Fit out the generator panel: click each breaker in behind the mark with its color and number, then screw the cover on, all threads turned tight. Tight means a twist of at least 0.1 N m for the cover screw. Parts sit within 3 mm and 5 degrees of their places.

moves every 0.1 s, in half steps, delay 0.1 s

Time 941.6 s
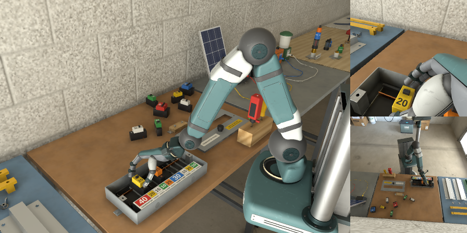C530 R472677446460582458427499568056t515510624i521582625m504582625e556559447

R500472500
R500450500
R502460501
hold
hold
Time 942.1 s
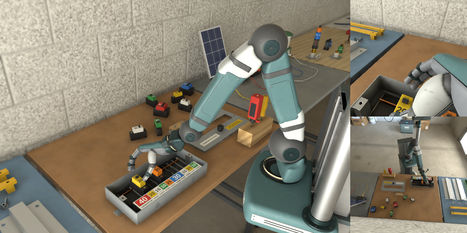C530 R472670446460582458427499568056t515511624i521582625m504582625e564556446

R500500500
hold
hold
R500498500
R500490500e500490500
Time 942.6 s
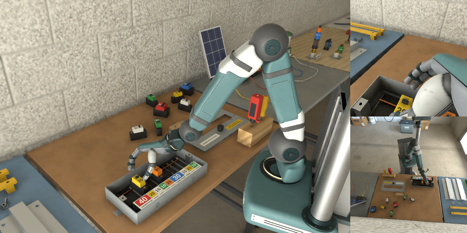C530 R472670446460582458427500568056t515511624i521582625m504582625e564555446

R500480500e498478499
R500470500e498468501
R500460500e500462500
R500452500e506456500
R500446500e511454499
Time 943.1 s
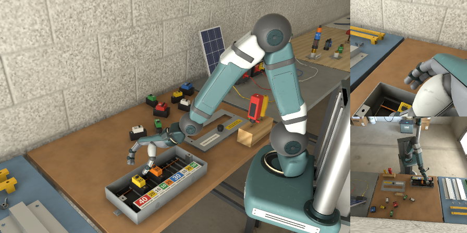C530 R472662446460582458427500568056t515511624i521582625m504582625e564549446

R500452500e506456500
R500458500e500458500
R500460500e498460499
R500458500e500458500
R500460500e498458501
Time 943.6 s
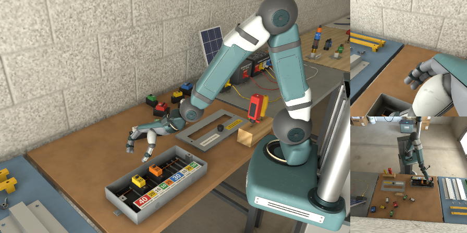C530 R472650446460582458427500568056t515511624i521582625m504582625e566537446

R500460500e498458501
R499458502e500458500
R500456500e502458501
R500460500e498460499
R500460500e498460499
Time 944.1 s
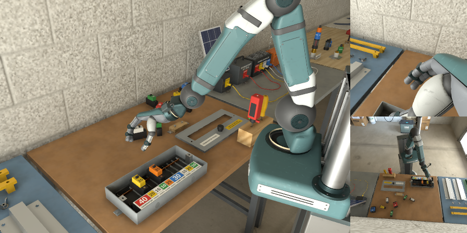C530 R472638446460582458427500568056t515511624i521582625m504582625e566526446

R500460500e500458500
R500460500e500458500
R500460500e500460500
R500462500e498460499
R500458500e500458500
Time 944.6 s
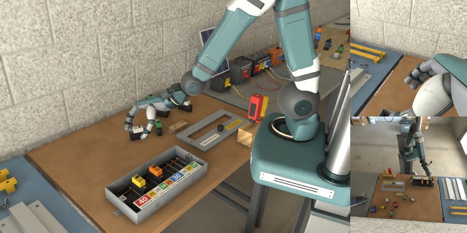C530 R472628446460582458427500568056t515511624i521582625m504582625e566515446

R500458500e500458500
R500462500e498460501
R500470500e489462501
R500480500e489472501
R500490500e496486501
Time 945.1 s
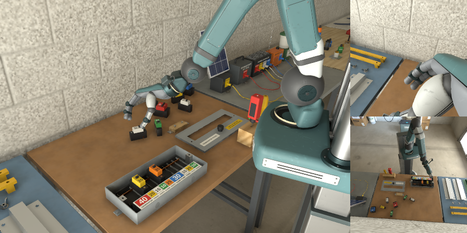C530 R472618446460582458427500568056t515511624i521582625m504582625e565504446

hold
hold
R500496500
R499488502e502488501
R499474502e500472500
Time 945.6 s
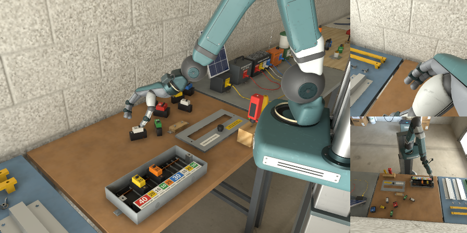C530 R472616446460582458427500568056t515511624i521582625m504582625e564502446

R500458500e502460501
R502448501e509454498
R502448501e511454499
R500454500e504458499
R500460500e500460500
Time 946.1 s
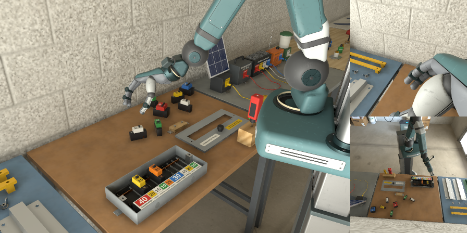C530 R472604447460582458427499568056t515511624i521582625m504582625e566492446

R500462500e498460499
R500460500e498460499
R500460500e498460499
R500462500e498460499
R500462500e498460501
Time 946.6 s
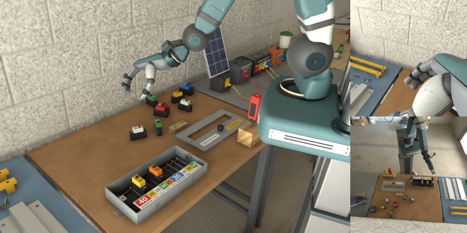C530 R472593446460582458427500568056t515511624i521582625m504582625e566481446

R500468500e489462501
R500482500e489476501
hold
hold
hold
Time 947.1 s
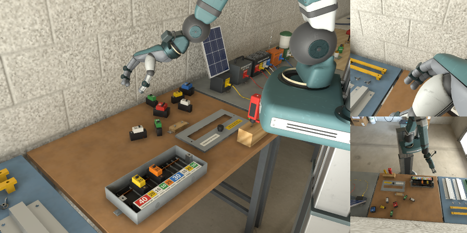C530 R472588446460582458427500568056t515511624i521582625m504582625e564474446

hold
hold
B505500501
B518500505
B531500510
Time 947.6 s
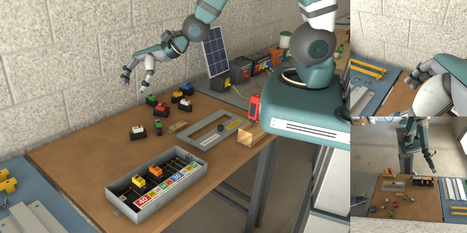C530 R471588446460582458427499568056t515511624i521582625m504582625e563474446

B536500512
B528500510
hold
hold
hold
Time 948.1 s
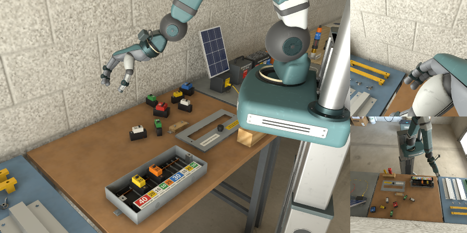C530 R457589448462582457425500566056t515511624i521582625m504582625e550474450

hold
hold
hold
hold
hold
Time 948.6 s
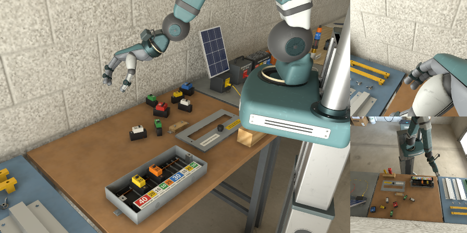C530 R458588447462582457425500566056t515511624i521582625m504582625e551474450

hold
hold
B501500502
B508500513
B518500531
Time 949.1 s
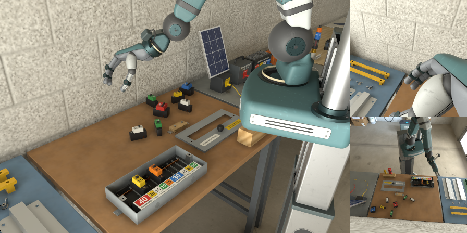C530 R458588447462582457425500566056t515511624i521582625m504582625e551474450

R494502500 B528501547
B530501552
R499502498 B526501545
B517501528
R506496500
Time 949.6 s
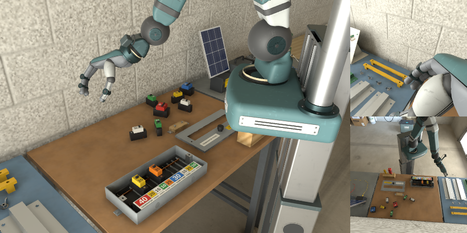C530 R446589430469582451415500553056t515511624i521582625m504582625e538474448

R503496503
hold
hold
R498502499
hold
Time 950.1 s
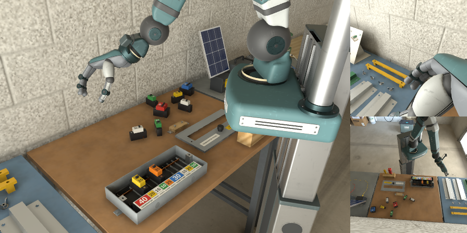C530 R446588429469582451415500552056t515511624i521582625m504582625e536474447

hold
hold
hold
B499500500
B492500500
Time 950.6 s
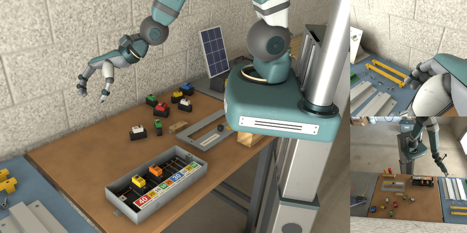C530 R446588429469582451415500553056t515511624i521582625m504582625e536474447

B478500500
B463500501
B452500502
B447500502
B449500501
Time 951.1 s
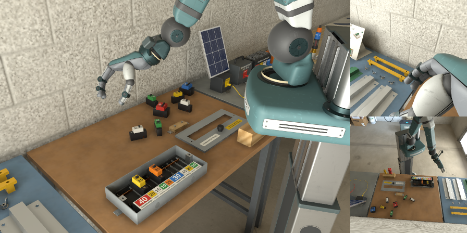C530 R463588426469582451415500553056t515511624i521582625m504582625e550474444

B457500501
B472500501
B488500499
B502500491
B511500475
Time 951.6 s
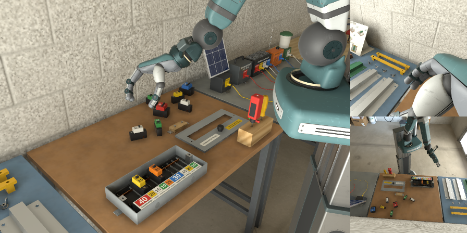C530 R479588423469582451415499553056t515511624i521582625m504582625e569474440

B516499457
R499500504 B520499443
B524498435
B526498431
B525498433
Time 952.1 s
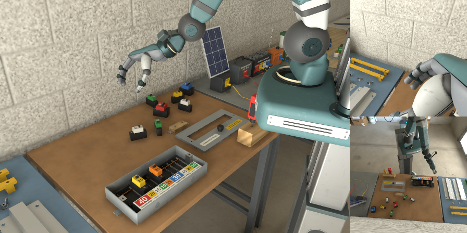C530 R469588447462582457424499566056t515511624i521582625m504582625e561474450

B523498440
B519499451
B513499466
B507499482
R503498497 B502499489
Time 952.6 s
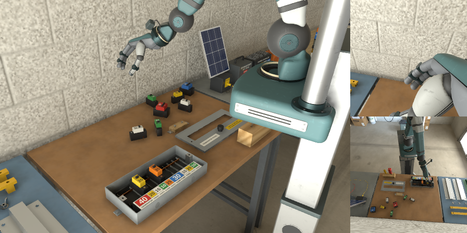C530 R462588480454582466440500580056t515511624i521582625m504582625e553474463

R503498497 B500499480
B500499462
B500499449
R499502504 B500499448
R502500501 B500499456
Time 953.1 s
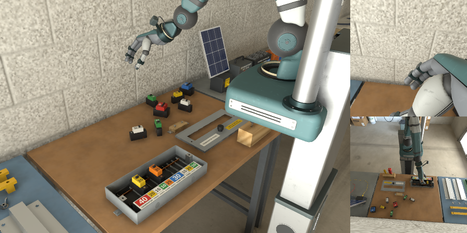C530 R467588496450582471450500587056t515511624i521582625m504582625e554474468

B500499473
hold
R498500499
hold
hold
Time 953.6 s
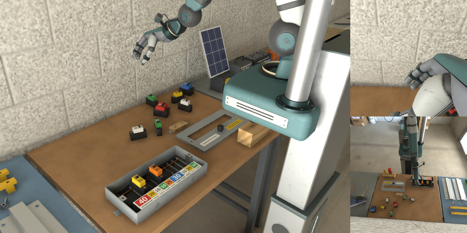C530 R470588504448582475456500590056t515511624i521582625m504582625e556474471

hold
B500500500
R500506500
R500516500e500516500
R500528500e502530499
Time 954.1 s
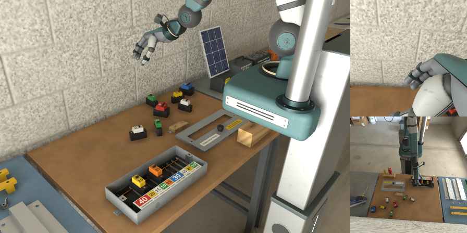C530 R470589504448582475456500590056t515511624i521582625m504582625e556474471

R500538500e502540499
R500548500e495544503
R500552500e493546504
R500548500e495544503
R500542500e498542501
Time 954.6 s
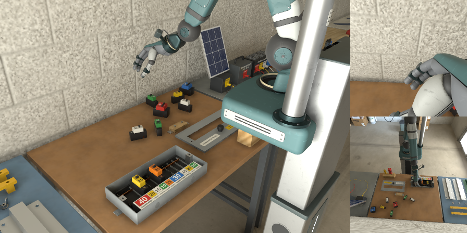C530 R470601504448582475456500590056t515511624i521582625m504582625e555485471

R500538500e502540499
R500538500e502540499
R500540500e500540500
R502540501e500540500
R502540501e502540499
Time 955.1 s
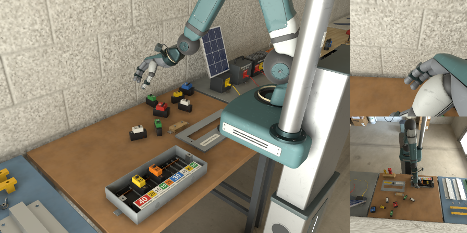C530 R470611504448582475456500590056t515511624i521582625m504582625e555496472

R500542500e500542500
R500540500e500542500
R500538500e502540499
R500540500e502540499
R500542500e500542500
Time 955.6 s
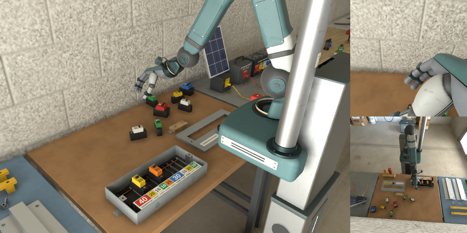C530 R470623504448582475456500590056t515511624i521582625m504582625e555507471

R499538502e504540499
R499526502e512534495
R500514500e510520495
hold
hold
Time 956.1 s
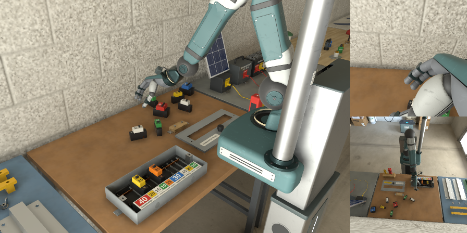C530 R470630504448582475456500590056t515511624i521582625m504582625e556516471

hold
hold
hold
R518512530486520498500
R537526565471540498500
R550536590463554497500
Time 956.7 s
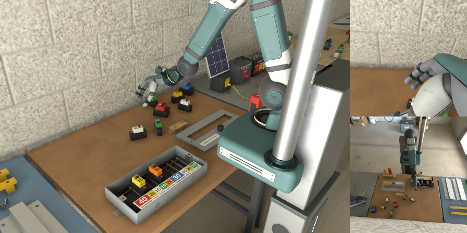C530 R471631506447581474461503592056t515511624i521582625m504582625e556517472

R559542603457564496500
R563544609457570497500
R565544611459572498500
R567544612459572498500
R567544612461572499500
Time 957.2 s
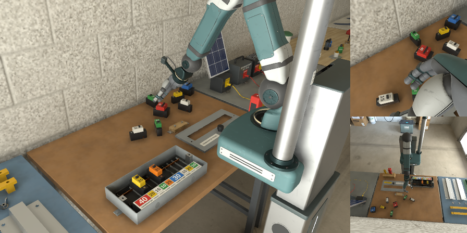C530 R483641529436573478510537592056t515511624i521582625m504582625e553520483

R567544612463572499500
R567542612465572500500
R567542610467572498500
R566542608467572498500
R564542607470572497500
